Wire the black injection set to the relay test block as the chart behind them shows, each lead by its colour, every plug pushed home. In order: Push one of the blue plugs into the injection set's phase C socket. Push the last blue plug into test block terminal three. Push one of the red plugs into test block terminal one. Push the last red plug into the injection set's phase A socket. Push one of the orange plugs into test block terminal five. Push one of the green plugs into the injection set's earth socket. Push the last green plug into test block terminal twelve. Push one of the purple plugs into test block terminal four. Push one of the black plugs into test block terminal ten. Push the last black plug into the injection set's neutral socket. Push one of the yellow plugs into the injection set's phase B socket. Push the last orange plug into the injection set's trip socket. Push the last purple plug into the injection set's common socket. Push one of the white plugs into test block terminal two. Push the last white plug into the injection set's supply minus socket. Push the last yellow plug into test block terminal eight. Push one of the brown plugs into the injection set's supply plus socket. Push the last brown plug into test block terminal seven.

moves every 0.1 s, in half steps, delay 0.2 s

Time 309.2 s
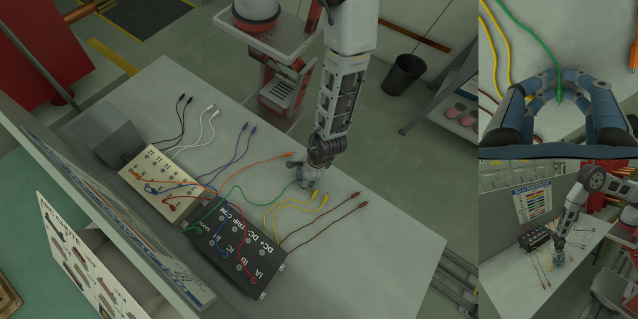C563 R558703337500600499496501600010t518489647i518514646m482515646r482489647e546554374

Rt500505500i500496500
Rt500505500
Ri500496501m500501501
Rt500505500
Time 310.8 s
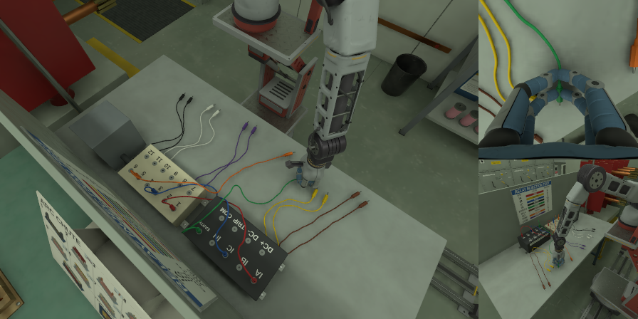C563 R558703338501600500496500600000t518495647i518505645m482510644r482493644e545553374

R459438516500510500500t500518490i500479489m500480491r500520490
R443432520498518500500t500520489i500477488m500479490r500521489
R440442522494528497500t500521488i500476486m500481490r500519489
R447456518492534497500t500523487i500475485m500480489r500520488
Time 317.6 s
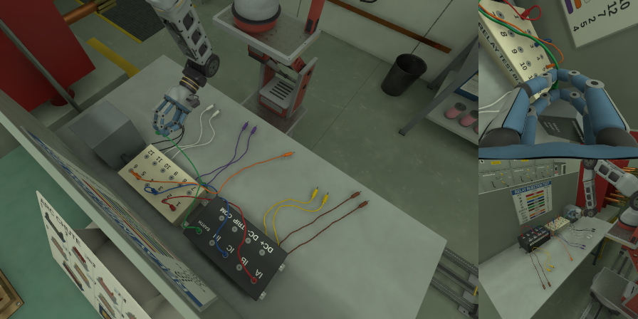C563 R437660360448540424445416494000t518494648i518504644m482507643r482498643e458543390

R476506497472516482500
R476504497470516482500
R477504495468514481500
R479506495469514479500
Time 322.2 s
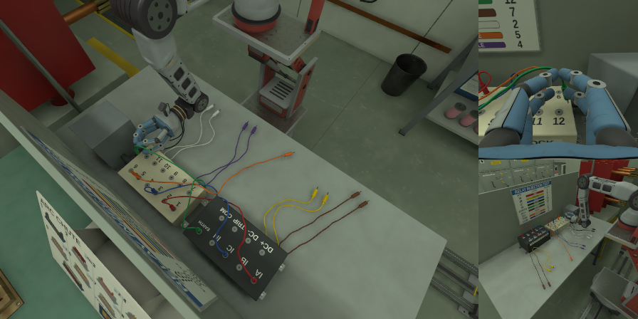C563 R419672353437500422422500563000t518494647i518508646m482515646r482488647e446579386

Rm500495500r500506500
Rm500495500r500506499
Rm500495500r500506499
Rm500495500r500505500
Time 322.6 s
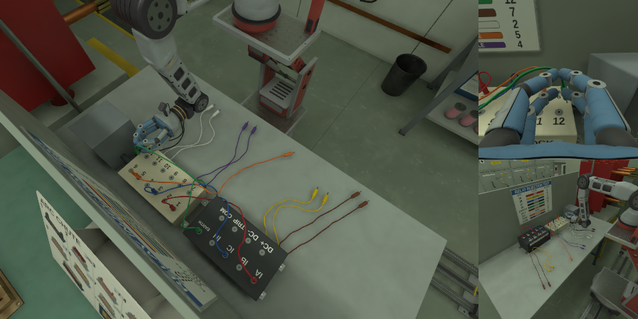C563 R419672353437500422422500563000t518494647i518508646m482510646r482494647e446579386

Rm500494500
Rm500493499
Rm500492498
Rt500509495i500490495m500486493r500515492
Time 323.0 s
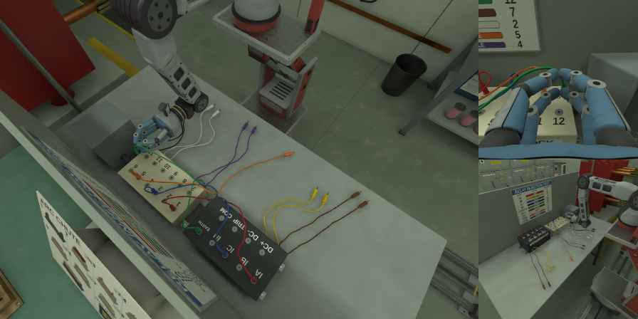C563 R419672353437500422422500563000t518494647i518508646m482509648r482496648e446579386

Rt500522487i500471483m500468480r500534478
Rt500532477i500458468m500455463r500547460
Rt500534475i500456465m500453459r500548456
Ri500457465
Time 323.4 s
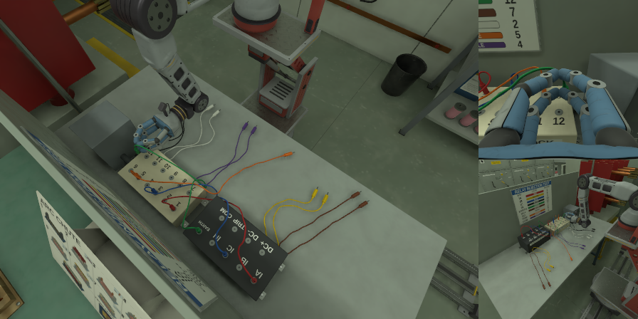C563 R419672353437500422422500563000t518497646i518506645m482506647r482497648e446579386

hold
hold
hold
hold
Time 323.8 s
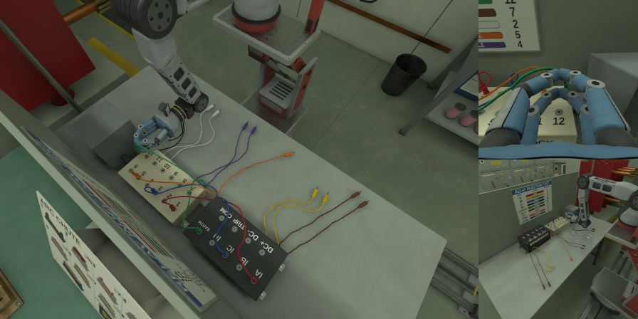C563 R419672353437500422422500563000t518497646i518506645m482506647r482497647e446579386

hold
hold
hold
hold
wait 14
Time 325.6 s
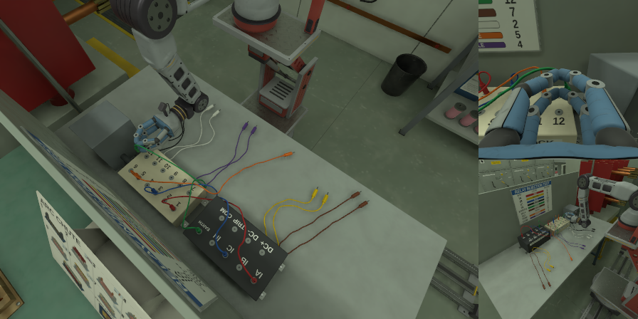C563 R419672353437500422422500563000t518497646i518506645m482506647r482497647e446579386

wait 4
Rm500465474r500537471
Rm500504498r500498498
Rm500509499r500491499
Rm500509499
Rm500512500r500491499
Rm500513501r500489500
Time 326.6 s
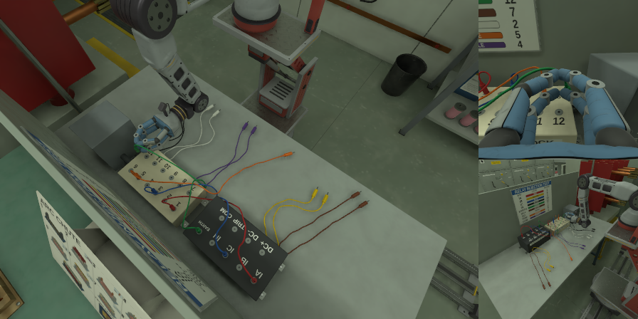C563 R419672353437500422422500563000t518497646i518506645m482513646r482491646e446579386

Rm500514501r500488500
Rm500511501r500486501
Rr500488501
hold
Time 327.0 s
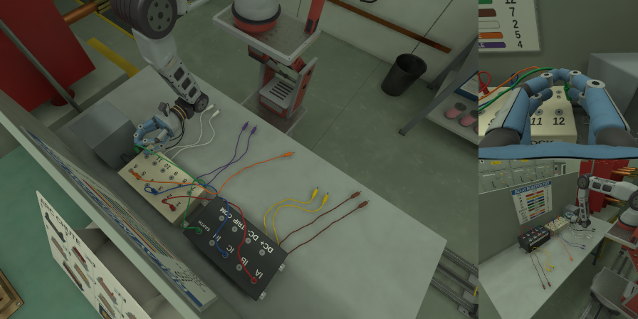C563 R419672353437500422422500563000t518497646i518506645m482528647r482478646e446579386

hold
hold
hold
R502500498
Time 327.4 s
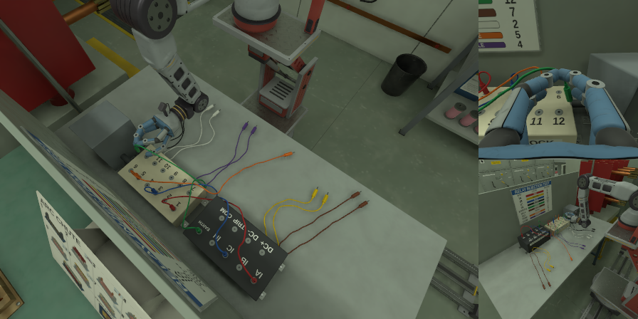C563 R419672353437500422422500563000t518497646i518506645m482531647r482471647e446579386

R507500497
R513500494
R515502492
R518504490
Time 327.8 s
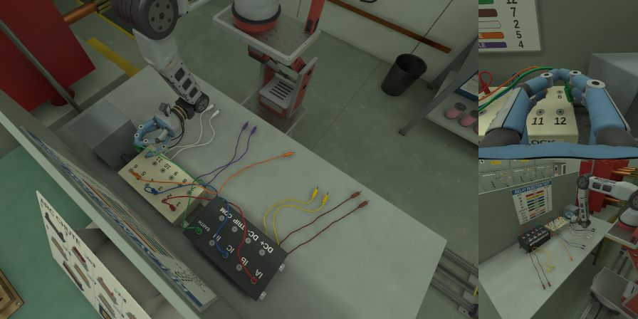C563 R420672352437500422422500563000t518497646i518506645m482531647r482471647e447579386

R518508490
R515508492
R513508494
R508506497
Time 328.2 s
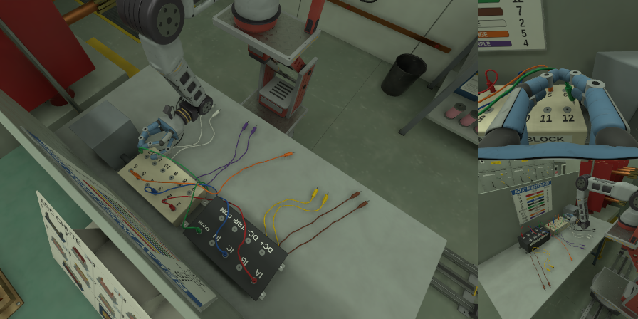C563 R424674350437500422422500563000t518497646i518506645m482531647r482471647e451581382

hold
R500502500
hold
hold
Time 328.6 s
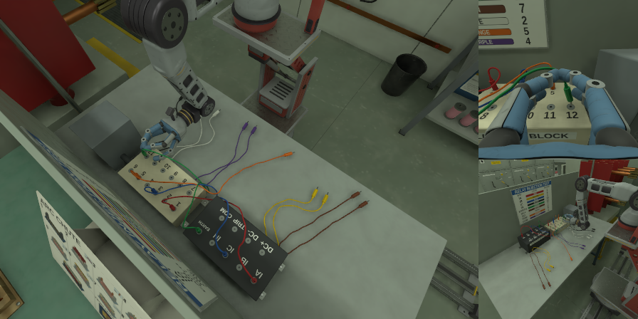C563 R425674350437500422422500563000t518497646i518506645m482531647r482471647e452582381

hold
hold
hold
R498500500
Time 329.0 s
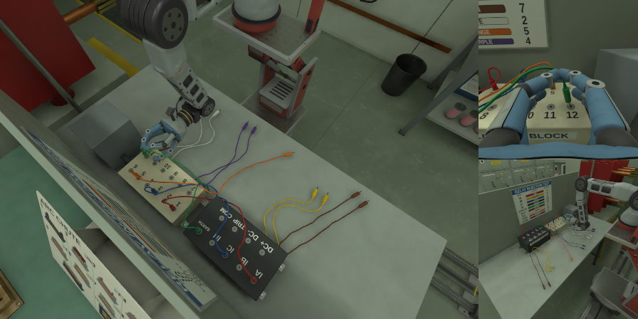C563 R425675350437500422422500563000t518497646i518506645m482531647r482471647e452582381

R496502499
R496504499
R496504499
R496504499
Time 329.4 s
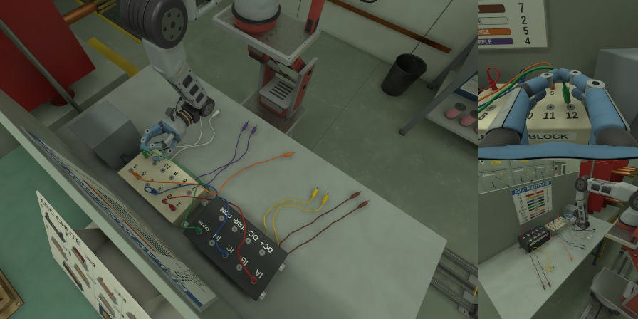C563 R424675350437500422422500563000t518497646i518506645m482531647r482471647e452582382

R498504498
R498506498
R498506498
R496506499
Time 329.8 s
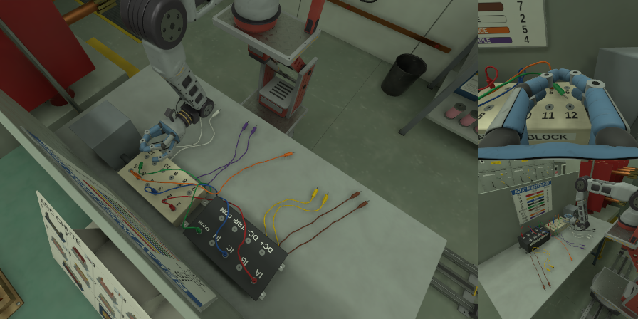C563 R424676350437500422422500563000t518497646i518506645m482531647r482471647e452583382

R498508502
R495510503
R495510503
R496508501
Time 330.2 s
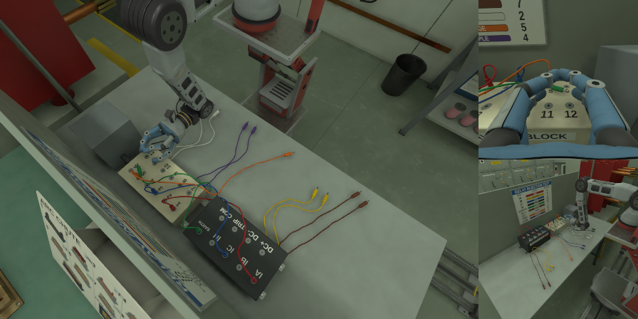C563 R423677350437500422422500563000t518497646i518506645m482531647r482471647e451584382

R498506502
hold
hold
R500500500
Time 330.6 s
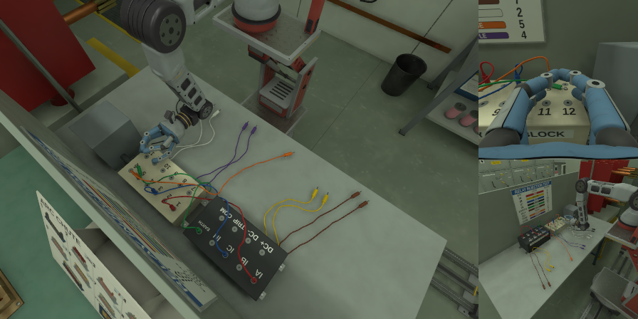C563 R422679350437500422422500563000t518497646i518506645m482531647r482471647e450586383

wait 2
R502488502t501500497i500494496m500486500r500512500
R503474505t500481501i500516502m500490500r500509500
R505454507508500499500t500478501i500520502m500496500r500503500
R507442507518500499500t500479501i500522503m500505500r500495500
R506440503529498498500i500513501r500494500
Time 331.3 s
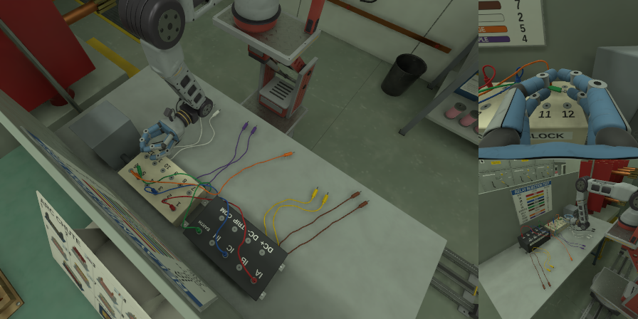C563 R423674351437502422422499563018t518482647i518516646m482522647r482479647e450580383

R502452498535496497500
R499460496537494497500t500499500
R499466496539494498500
R497470493539492496500
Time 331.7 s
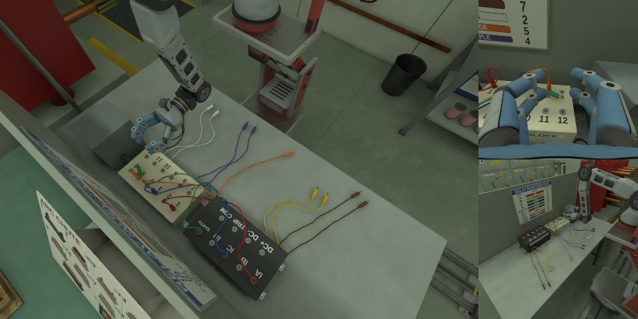C563 R424664351440521423420486559041t518471646i518528647m482527647r482473647e453557387

R497474492539492496500t500501500i500499499
R497476492537490495500
R497478490537488493500
R496480489537488493500
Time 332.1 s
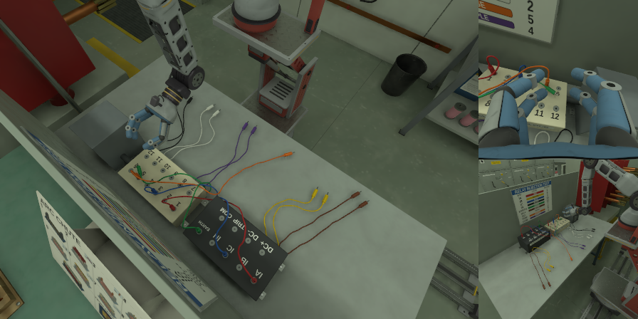C563 R423659350445542428417473548040t518472647i518528646m482527647r482473647e457538393

R496482489537488493500
R496486487535486493500
R494486487535486493500
R494488487536484491500
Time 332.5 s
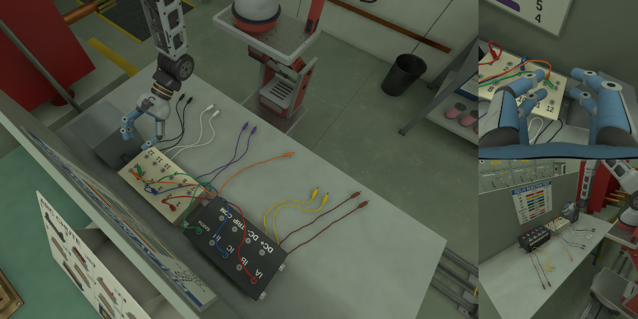C563 R423656348453562437412466532039t518472647i518528646m482527647r482473647e463524401

R496490485536484491500
R494492485536484491500
R494494485534482491500
R494494485532482490500
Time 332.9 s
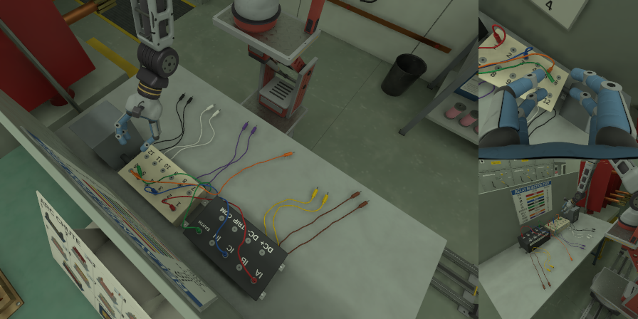C563 R422654345463579450407465512039t518472647i518528646m482527647r482473647e466517405

R494498483532482489500
R494500483532480489500
R492502483532480489500
R495504481530480486500
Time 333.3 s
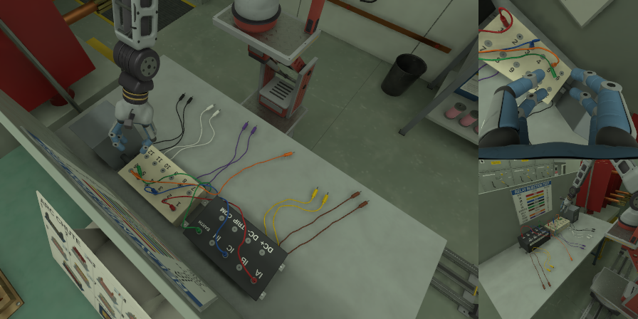C563 R421654342475590466405471492039t518472647i518528646m482527647r482473647e466517405

R493506481530478486500
R492510483529478484500
R493512481529478484500
R491516478529480484500
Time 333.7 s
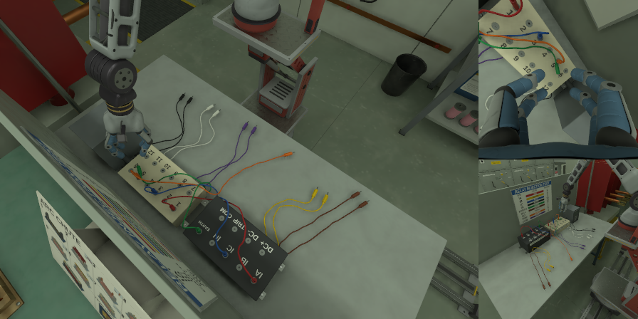C563 R420655339488598483405484472039t518472647i518528646m482527647r482473647e464523400

R491526476527480484500
R489546476516486488500
R489562476
R492562483
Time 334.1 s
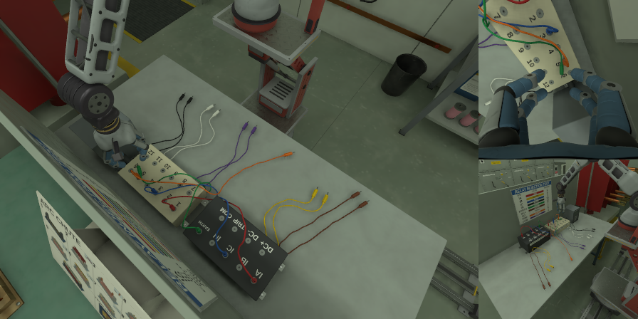C563 R418661335500600500409500458039t518472647i518528646m482527647r482473647e460536393

R496554489
R499538496
R498526498
R500514502
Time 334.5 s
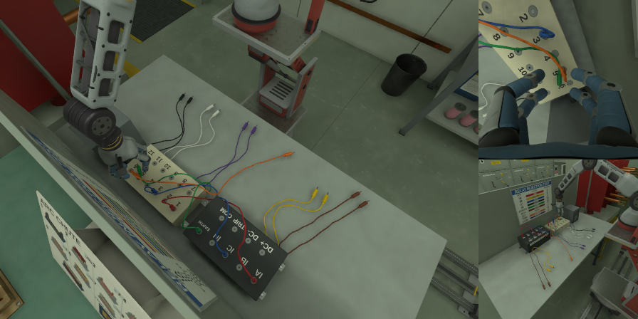C563 R417672332500600500409500458039t518472647i518528646m482527647r482473647e457545389

R500508500
R500504500
hold
hold
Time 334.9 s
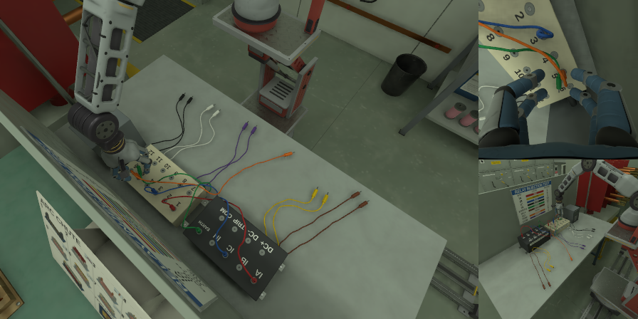C563 R417675332500600500409500458039t518472647i518528646m482527647r482473647e457547388

hold
R502520500t500503500i500497500m500495499r500504499
R502538500500502500500t500505500i500496500m500494499r500506499
R502542500t500505500m500494500r500505500
R500530500t500505500i500496500m500495500r500504500
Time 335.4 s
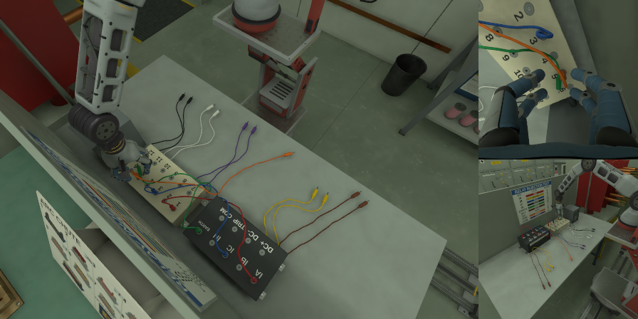C563 R417676332500600500409500458038t518473647i518527646m482527647r482473647e457548388

R500524500t500504500i500496500r500504500
R500524500i500496501r500503500
R500522500t500502499i500497499m500496499r500504499
R500522500t500509497i500489496m500487496r500512496
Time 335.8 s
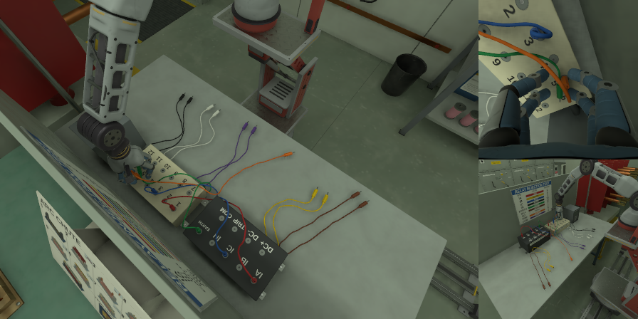C563 R418684332500600500409500459026t518480646i518522646m482520647r482480646e455554386

R500520500t500501500i500499500m500499500r500501500
R500520502t500498502m500504502r500497502
R500520502t500495503m500508503r500493503
Rt500494503i500504502m500509503r500492503
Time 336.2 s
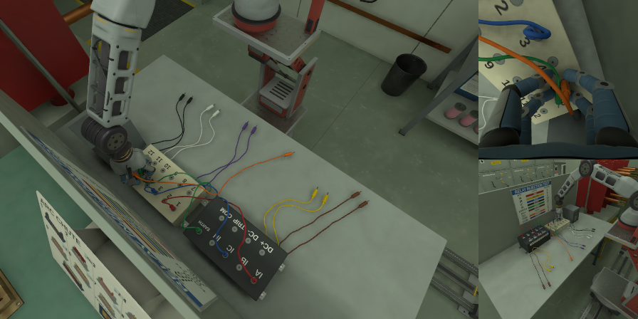C563 R417687332500600500409500459014t518485645i518515645m482513644r482486644e455556386

R502522502502500500500t500494503i500505502m500510503r500491503
Rt500493503m500511503r500491503
Rt500493503i500506502m500511503r500490503
Rt500497502i500503502m500505503r500495503
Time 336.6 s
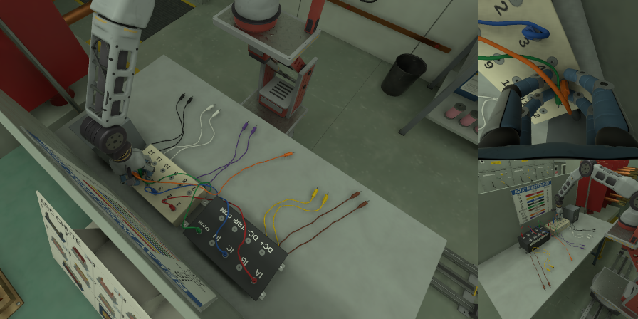C563 R417686332500600500409500458016t518484645i518516645m482515645r482485645e455556386

Rt500502502i500498502m500499502r500501502
Rt500503501i500497501m500498501
Rt500504501i500496501m500502501r500503501
Rt500505500i500495500r500504500
Rt500505500i500495500r500505500
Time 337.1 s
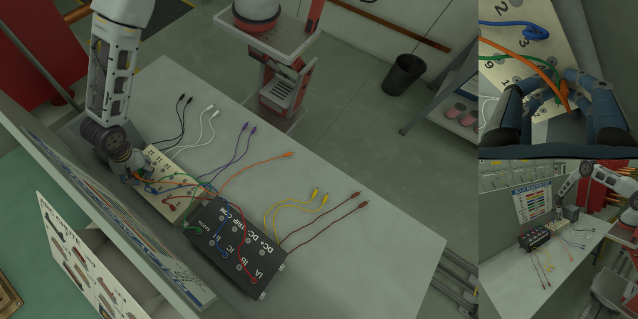C563 R417686332500600500409500458016t518484647i518516647m482516646r482484646e455555386

Rt500506500i500494500r500505500
Ri500495500r500504500
Rt500506500i500495500r500505500
Rt500506499i500495500r500505500
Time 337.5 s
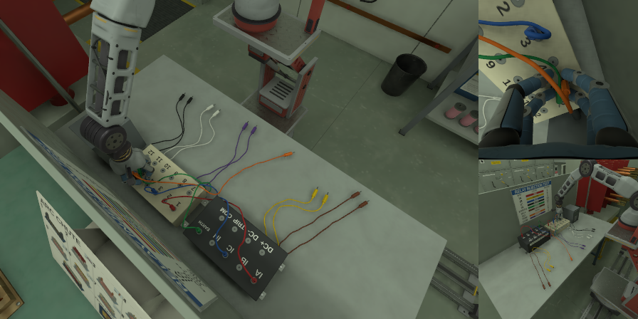C563 R418686332501600500409501458008t518487647i518511647m482518646r482489646e455555386

Rt500507499i500495500r500505500
Ri500494500r500499500
Rt500506500i500494500
hold
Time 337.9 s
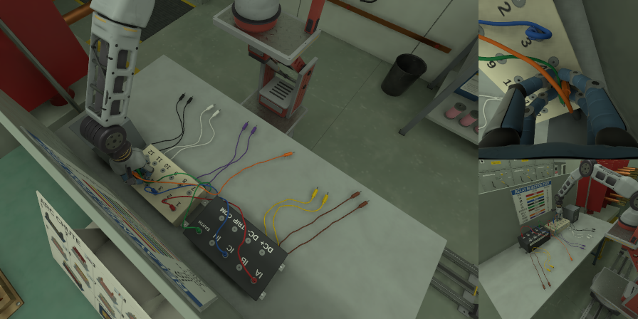C563 R418686332501600500409501458002t518489647i518507647m482518646r482492647e455555386

Rt500507499i500494499r500501500
Rt500504498i500496498m500498499
Rt501517491i500478487m500479491r500520490
Rt501530483i500462473m500462479r500536476
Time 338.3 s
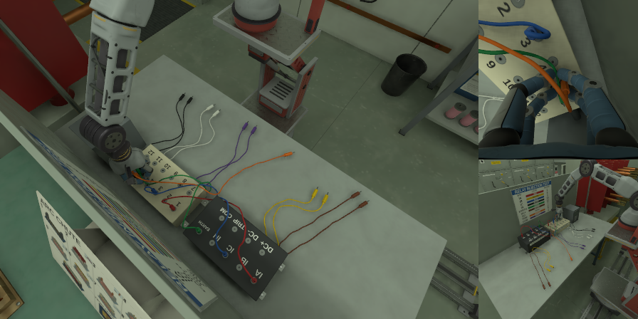C563 R417686332501600499409501458001t518489648i518506648m482519647r482491647e455555386

Rt500538475i500453459m500454467r500545463
R500524502m500455468
Ri500454460
Rt500532477i500457462m500456469r500542465
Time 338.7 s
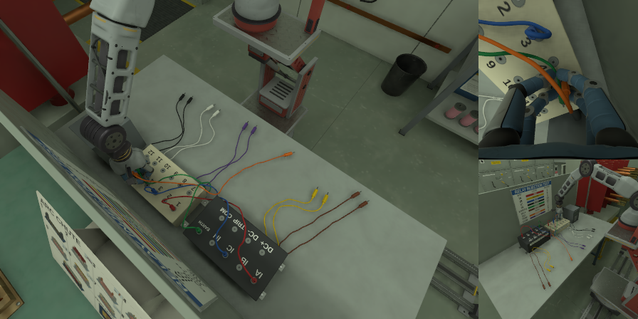C563 R417686332501600499409501458000t518494645i518501645m482515645r482494645e455556386

hold
Rt500516490i500471480
Rt500481501i500508499
Rt500479501
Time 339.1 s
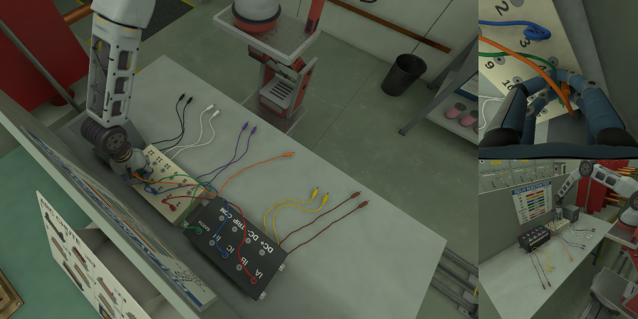C563 R417686332500600500409500459000t518494645i518502645m482514645r482494645e455555386

Rt501478502i500510500r500543466
Rt501473502i500513502
Rt501470501i500514502
Rt501467500i500515502
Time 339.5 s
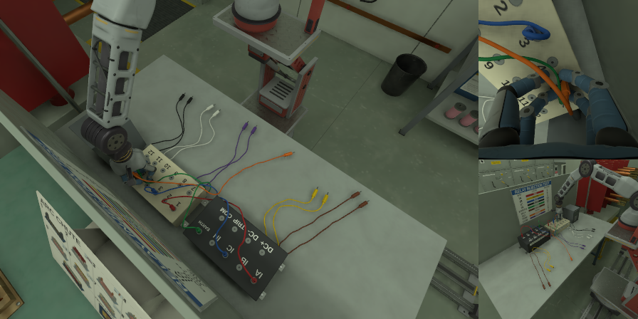C563 R417687332500600500409500459017t518478644i518510644m482514645r482493645e455556385

hold
Rt500495501i500516502
Rt500499500i500519503
Ri500520503
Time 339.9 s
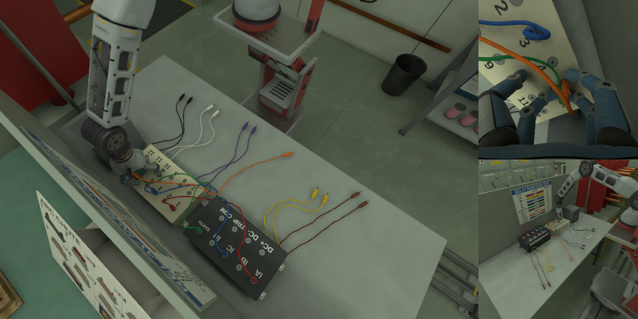C563 R417687332500600500409500459059t519444645i518519644m482515644r482494644e455556385

Rt500501500i500520502
Rt500503501i500520502
R500520502i500518502
R500512502
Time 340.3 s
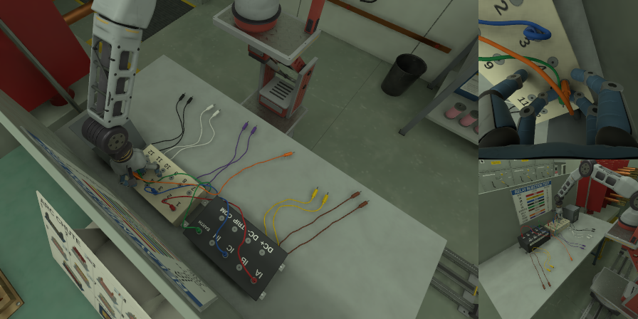C563 R417686332499600500409499458069t519446646i518531645m482515645r482494644e455555385

R502504502t500504501i500493502
R505490505t500505501i500492503
R509472505t500504501i500492503
R508446503i500492501
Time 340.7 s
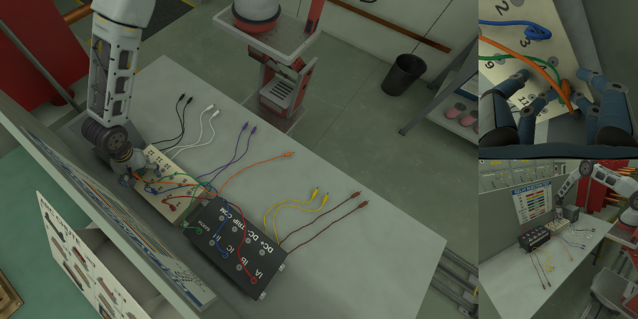C563 R418686332500600500409500458067t519450647i518532647m482514645r482494645e455554386

R504430503i500498499
R501424506i500501498
R503428510500502500500
R504440517491508505500
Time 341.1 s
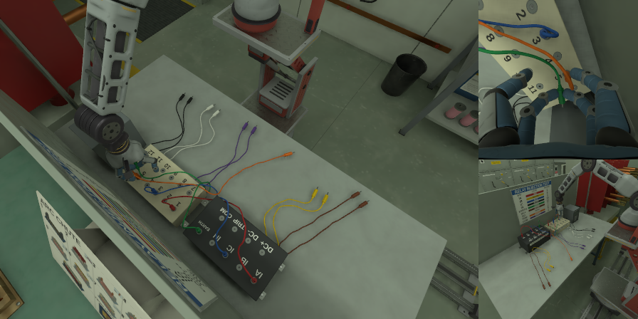C563 R419673333500600500409500458059t519452647i518527647m482514645r482494645e458544389

R505454523482516512500
R506466527476520515500
R506476525473522516500
R505484523471522516500
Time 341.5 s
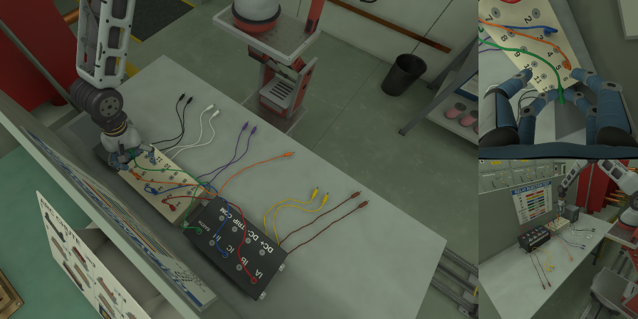C563 R420663337494599492406492466061t519452647i518529647m482514645r482494645e460534394

R505488523472522514500
R505490523470522514500
R505490521470522514500
R505494521468522511500
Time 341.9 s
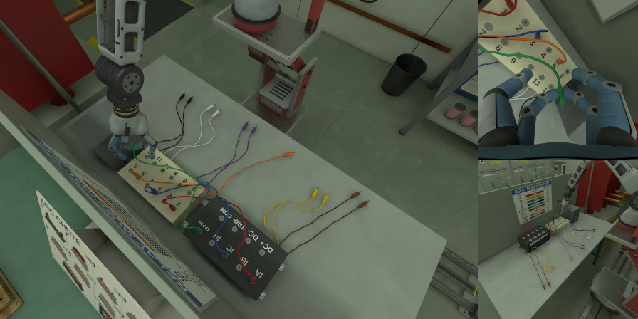C563 R420659342479593471404475487061t519452647i518529647m482514645r482494645e464521402

R503496521468522511500
R503498521468520511500
R501498518466518511500
R501500518466518509500
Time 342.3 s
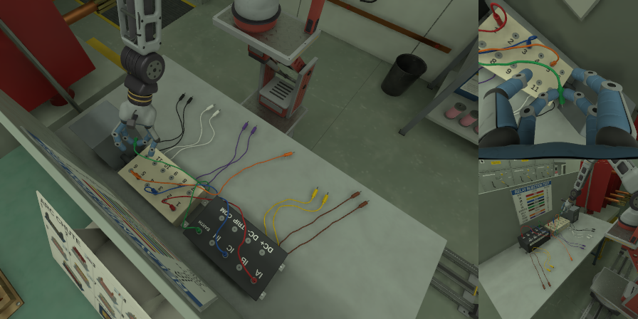C563 R421658345466583455406466509061t519452647i518529647m482514645r482494645e465519404

R502502516464518509500
R502504516464516509500
R502506516464516509500
R502506514463514507500
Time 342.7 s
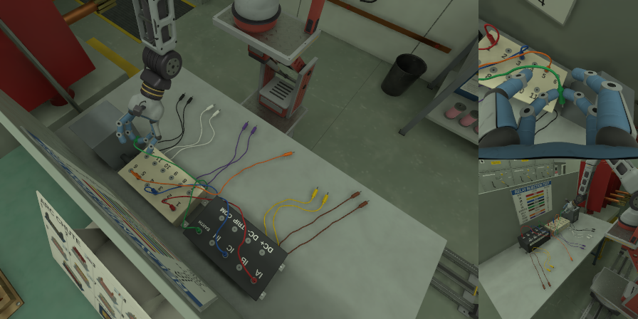C563 R421657349455567441411466529061t519452647i518529647m482514645r482494645e462523402

R500508512463514507500
R498510512463512507500
R500512512461512506500
R498514512461510506500
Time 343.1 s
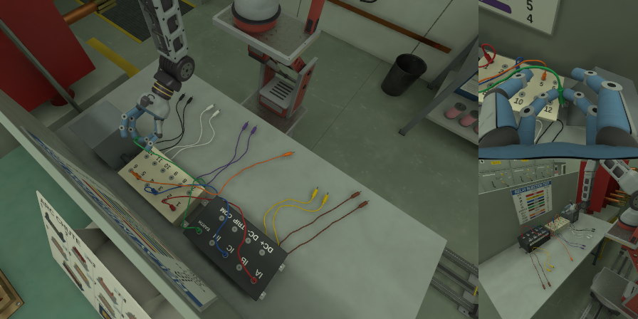C563 R421658351446548431416472546061t519452647i518529647m482514645r482494645e457533397

R499518508461508506500
R497520506461508506500
R497524506459506506500
R495530503459506506500
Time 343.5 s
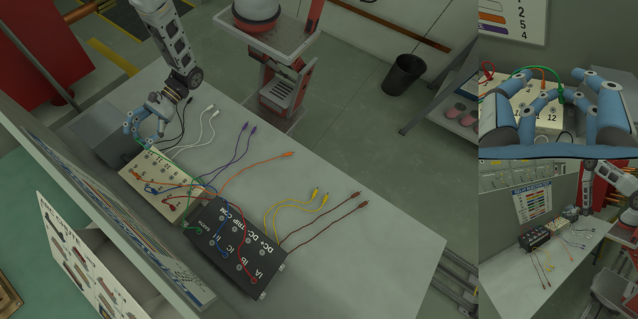C563 R420661353440526424420484558061t519452647i518529647m482514645r482494645e451551391

R494536501461504504500
R496538497471502504500
R496536499481500503500
R498530498490500503500
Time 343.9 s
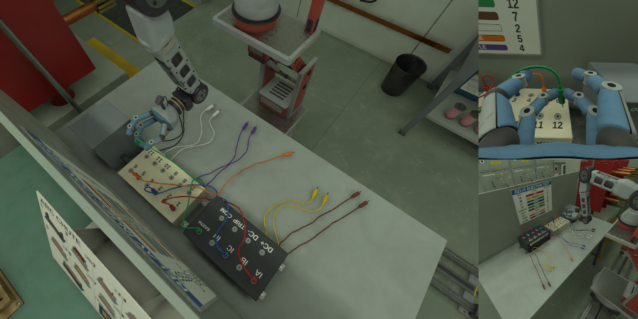C563 R419667353437504422422498563061t519452647i518529647m482514645r482494645e447571387

R498524498
R500516498
R498508500
hold
